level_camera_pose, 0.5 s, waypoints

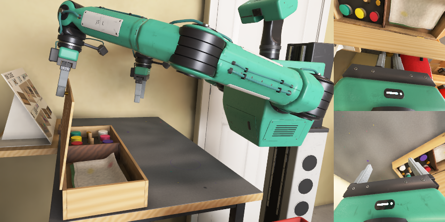R -100 158 1028, -8 100 0, -4 -1 -100, 108. L -292 109 728, -19 98 -8, 36 0 -93, 22. Base. Camera 351, 1 20 98, 100 -6 0
R475539507492600500496499400108 L427527432481598492536500407022 B500500500

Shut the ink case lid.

R475539507492600500495499400108 L437528436470595488536500407019
